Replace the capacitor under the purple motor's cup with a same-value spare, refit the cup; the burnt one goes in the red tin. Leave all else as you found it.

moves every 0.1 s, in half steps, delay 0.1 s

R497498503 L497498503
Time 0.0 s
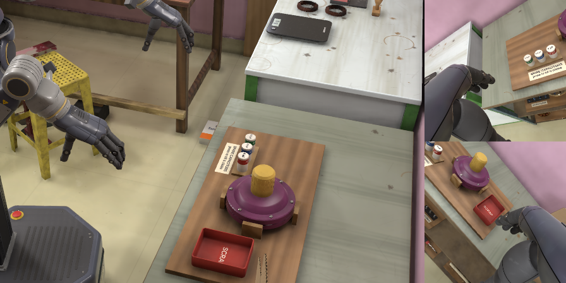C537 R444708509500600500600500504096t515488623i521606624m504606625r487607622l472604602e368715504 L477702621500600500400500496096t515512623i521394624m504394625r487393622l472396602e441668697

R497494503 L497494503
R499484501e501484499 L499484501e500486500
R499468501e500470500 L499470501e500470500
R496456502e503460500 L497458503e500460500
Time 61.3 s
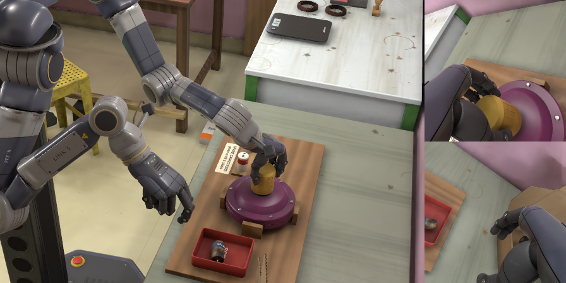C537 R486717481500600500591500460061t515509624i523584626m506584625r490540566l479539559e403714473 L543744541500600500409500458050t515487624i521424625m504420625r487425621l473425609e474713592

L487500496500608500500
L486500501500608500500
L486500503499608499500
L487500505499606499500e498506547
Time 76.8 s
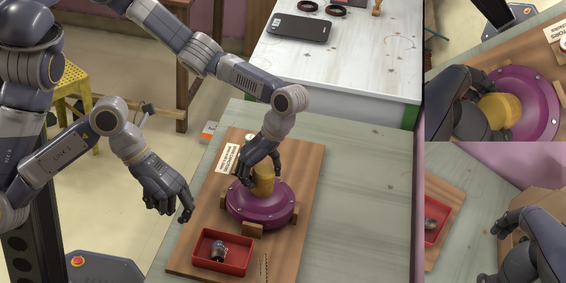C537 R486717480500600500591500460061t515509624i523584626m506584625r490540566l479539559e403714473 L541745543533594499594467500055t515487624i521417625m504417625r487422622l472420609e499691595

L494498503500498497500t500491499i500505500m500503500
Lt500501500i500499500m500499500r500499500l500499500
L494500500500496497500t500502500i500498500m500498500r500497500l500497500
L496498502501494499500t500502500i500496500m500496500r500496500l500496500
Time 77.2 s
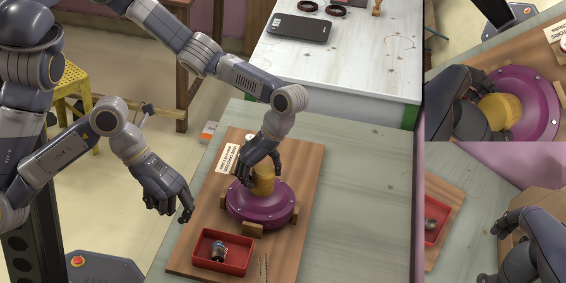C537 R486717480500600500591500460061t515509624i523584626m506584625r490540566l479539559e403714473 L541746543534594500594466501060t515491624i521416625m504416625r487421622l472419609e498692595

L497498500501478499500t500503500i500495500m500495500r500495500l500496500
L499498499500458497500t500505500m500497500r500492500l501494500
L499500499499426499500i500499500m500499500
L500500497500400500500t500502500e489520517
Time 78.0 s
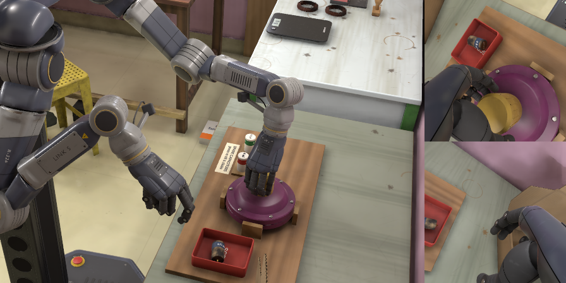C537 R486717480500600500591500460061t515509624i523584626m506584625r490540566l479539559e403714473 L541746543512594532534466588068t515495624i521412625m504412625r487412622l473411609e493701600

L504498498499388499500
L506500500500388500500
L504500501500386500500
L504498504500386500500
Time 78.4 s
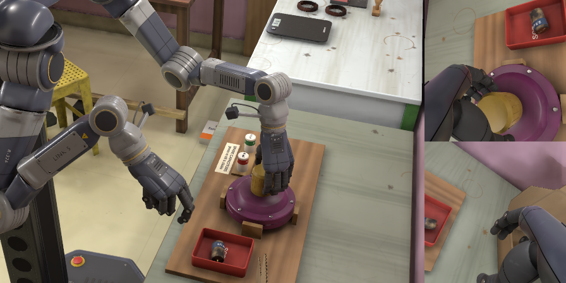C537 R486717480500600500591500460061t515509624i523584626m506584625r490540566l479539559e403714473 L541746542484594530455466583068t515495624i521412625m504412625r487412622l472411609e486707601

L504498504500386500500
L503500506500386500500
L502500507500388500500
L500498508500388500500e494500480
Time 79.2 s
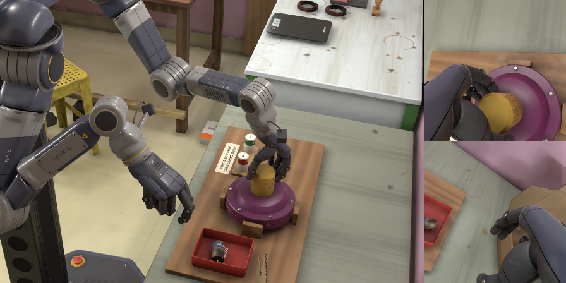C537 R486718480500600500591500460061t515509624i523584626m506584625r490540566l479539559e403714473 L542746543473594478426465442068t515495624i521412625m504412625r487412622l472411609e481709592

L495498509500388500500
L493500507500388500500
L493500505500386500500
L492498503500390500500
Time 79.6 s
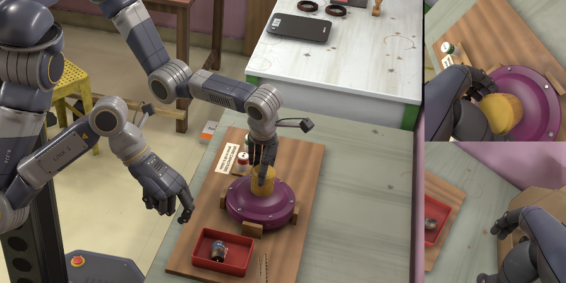C537 R486718480500600500591500460061t515509624i523584626m506584625r490540566l479539559e403714473 L542746544495594466486465407068t515495624i521412625m504412625r487412622l472411609e481706585

L492498503500412500500
L493498502500436500500
L496498502500466500500
hold
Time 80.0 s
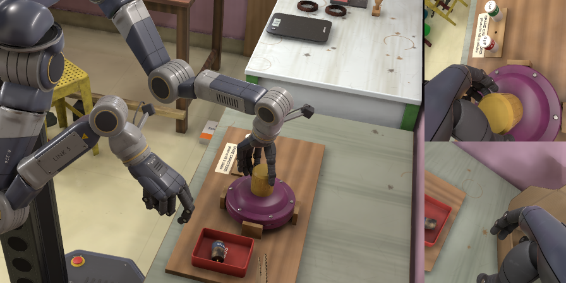C537 R486718480500600500591500460061t515509624i523584626m506584625r490540566l479539559e403714473 L541746544515594469541466416068t515495624i521412625m504412625r487412622l472411609e482701578

hold
Lt500495500i500504500m500504500r500504500l500503500
L499500504t500494500i500506500m500507500r500505500l500507500
Lt500490500i500505500m500503500r500505500l500504500
L499498504499504501500t501479498i499510500m500504500r500504500l500502499
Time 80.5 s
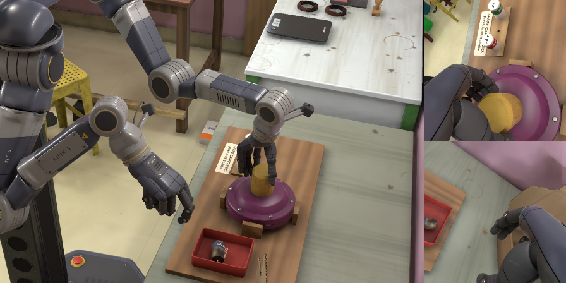C537 R486718480500600500591500460061t515509624i523584626m506584625r490540566l479539559e403714473 L542746544516594469542466416060t515492624i521416625m504416625r487416622l473417611e482701578

L500498503499516501500t502466494i499515499m500506499
L502500504500534500500t502465493i499517498m500508499
L503500506499566499500t502464492i500522497m501512498r500503500l500503500e501516525
L503500506499594499500m501512498r500504500l500504500
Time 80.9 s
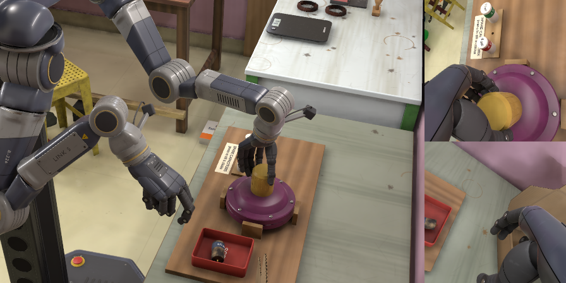C537 R486718480500600500591500459061t515509624i523584626m506584625r490540566l479539559e403714473 L542745543509594467525466409056t515487624i521416626m503416625r487419622l473417609e482702581

L504502504499606499500
L506502503499608499500t502465491
L504502501499608499500
L504502501497608500500
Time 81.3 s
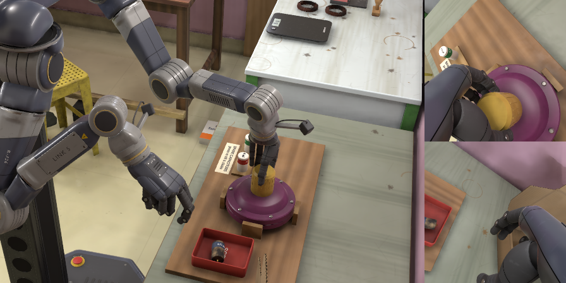C537 R486717480500600500591500460061t515509624i523584626m506584625r490540566l479539559e403714473 L542746543486594469462466414055t515487624i522417626m504417625r487422622l473421609e482706586

L503502500497608500500
L501502499497608500500
L501502499499608501500e507506536
L500502497499608501500
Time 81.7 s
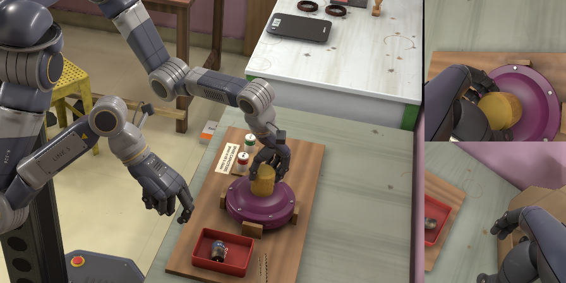C537 R486717480500600500591500460061t515509624i523584626m506584625r490540566l479539559e403714473 L542746543468594489411466469055t516487624i522417626m504417625r487423622l473421609e481710594

L499502499499608501500t501466492i499521497
L497502497499608501500
L496502499499608501500
L496504499499608501500t500467492i499520497m501511498
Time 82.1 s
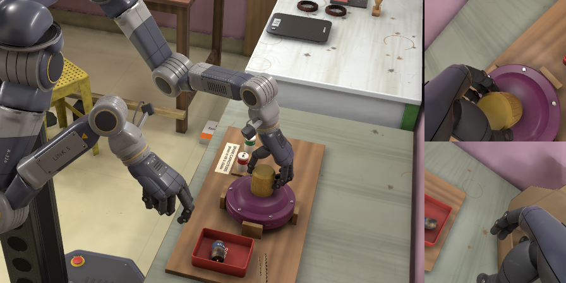C537 R486717480500600500591500460061t515509624i523584626m506584625r490540566l479539559e403714473 L541746542470594516416466543055t516487624i522417626m504417625r487423622l473421609e483710600

L493504499501608501500
L492504500501608501500
L493504502501608501500
L492504503501610501500
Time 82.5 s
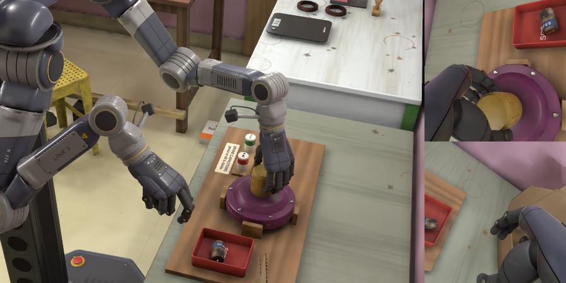C537 R486717481500600500591500460061t515509624i523584626m506584625r490540566l479539559e403714473 L541746543491594532473467590055t515487624i522417626m504417625r487423622l473421609e488706602

L492504506501610501500
L492504506503608500500
L492504506503608500500t501468493
L493504507503608500500
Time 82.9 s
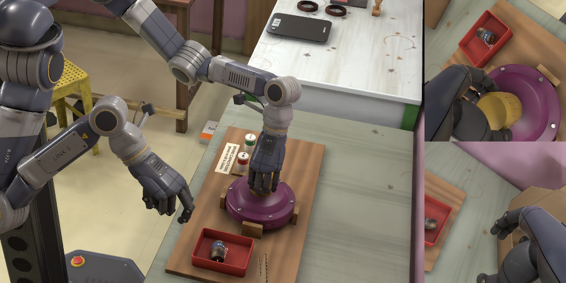C537 R486717480500600500591500460061t515509624i523584626m506584625r490540566l479539559e403714473 L541746543518594528548467581055t515487624i522417625m504417625r487423622l473421609e493700600

L495504509503608500500
L495504509503604500500
L496504507501580499500
L496504507503552497500
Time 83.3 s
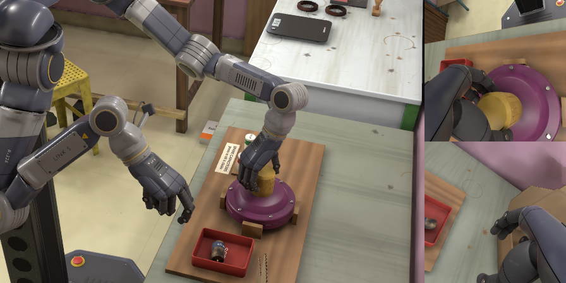C537 R486718480500600500591500459061t515509624i523584626m506584625r490540566l479539559e403714473 L541746543533594507591467523055t516487624i521417625m504417625r487423622l473421609e498693596

L495504506503526497500
L496504504504510498500
Lt495467492m502509498
hold
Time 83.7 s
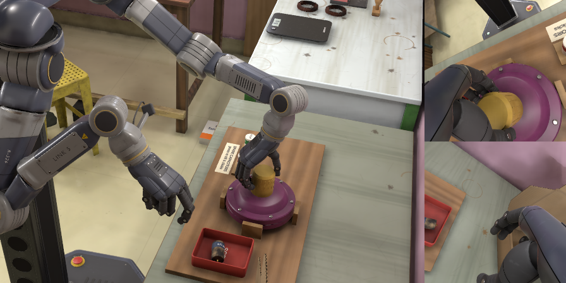C537 R486717480500600500591500459061t515509624i523584626m506584625r490540566l479539559e403714473 L541746543534594499594467502055t520487624i520417625m503418625r487423622l473421609e498692595

Lt496475496i501515499m501507499
L496504507501502499500t498492500i500505500m500502500
L496502507501500499500t500501500i500499500m500499500r500499500l500499500
L496500504t500502500i500498500m500498500r500497500l500497500
L496500504501498499500t501502500i500496500m500496500r500496500l500496500
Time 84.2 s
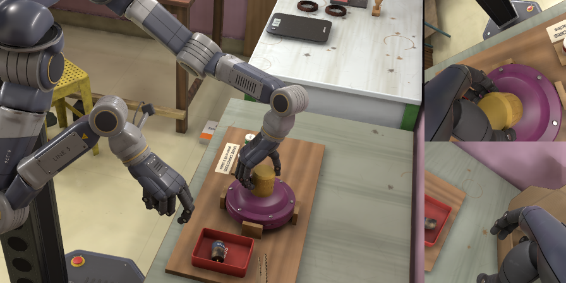C537 R486718480500600500591500460061t515509624i523584626m506584625r490540566l479539559e403714473 L541746543533594499594467503057t519489624i520416625m502417625r487422622l473421609e498692595

L497496503501498499500t501503500i500496500m500496500r500495500l500495500e506494503
L497490503501498499500t498512500i500489500m501489500r500485500l500490499
L499474501500486500500t496518499i500490501m501486500r500483500l500486497
L499456501500470500500t496513500i501490500m501489500r500486500
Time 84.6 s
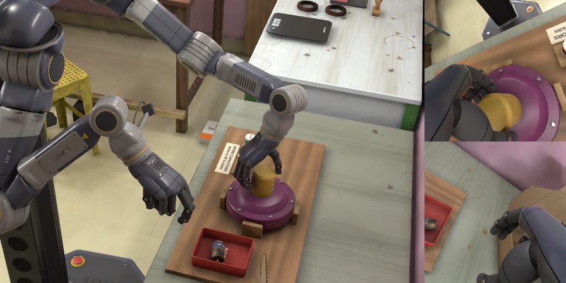C537 R486717480500600500591500460061t515509624i523584626m506584625r490540566l479539559e403714473 L541745544534594502594466506074t519497625i520408626m503409625r487411622l472411609e499692596

L497434503500446500500t497505500r500492500l500492497
L495418506499426501500
L488422516496410504500
L481434529493402507500
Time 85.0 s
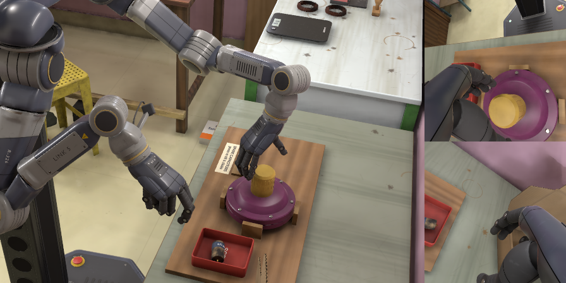C537 R486717480500600500591500460061t515509624i523584626m506584625r490540566l479539559e403714473 L540730545529594516582467547090t515506625i521401626m504401625r487400622l472401605e499693600

L478446539491398510500
L476450543489396509500
L475454545487396505500
L474454544487398502500
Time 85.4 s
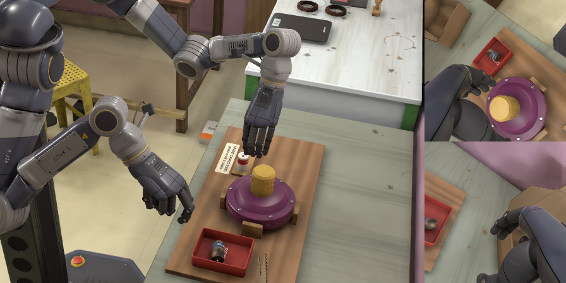C537 R486717480500600500591500460061t515509624i523584626m506584625r490540566l479539559e403714473 L536719552510597523535475590090t515506625i521400626m504401625r487400622l472400605e494700606

L475456539487404502500
L476462535489416500500
L481472526493438499500
L488482516497460500500
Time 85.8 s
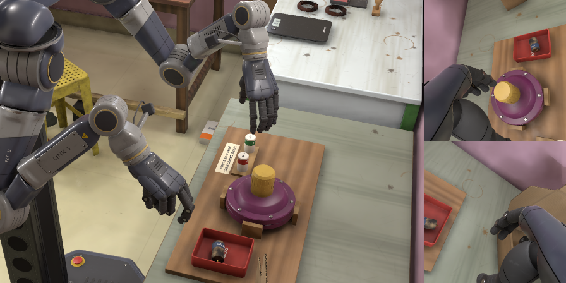C537 R486717481500600500591500460061t515509624i523584626m506584625r490540566l479539559e403714473 L530710560495599514466485593090t515506625i521401626m504401625r487400622l472400605e484710610

L495492509500482500500
L497498503500496500500
hold
hold
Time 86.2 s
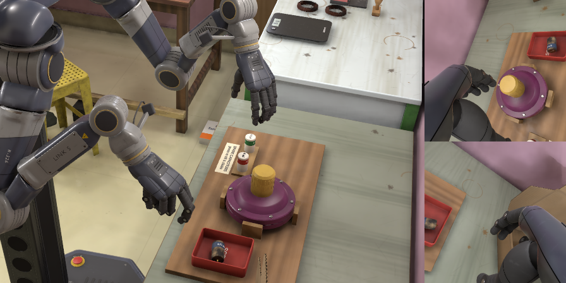C537 R486718480500600500591500460061t515509624i523584626m506584625r490540566l479539559e403714473 L529708562493599511449487585090t515506625i521401626m504401625r487400622l472400605e483711611

hold
hold
hold
hold
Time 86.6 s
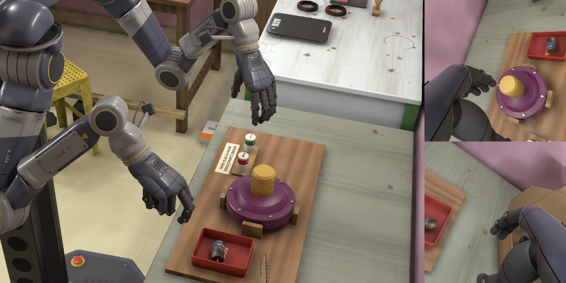C537 R486717480500600500591500460061t515509624i523584626m506584625r490540566l479539559e403714473 L528708562493599511449487585090t515506625i521401626m504401625r487400622l472400605e483711610

hold
hold
hold
hold
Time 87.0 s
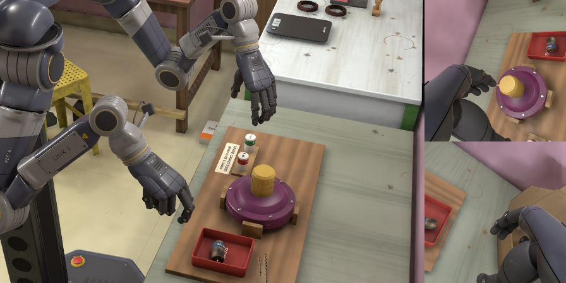C537 R486717480500600500591500460061t515509624i523584626m506584625r490540566l479539559e403714473 L528708562493599511449486585090t515506625i521401626m504401625r487400622l472400605e483711610

done
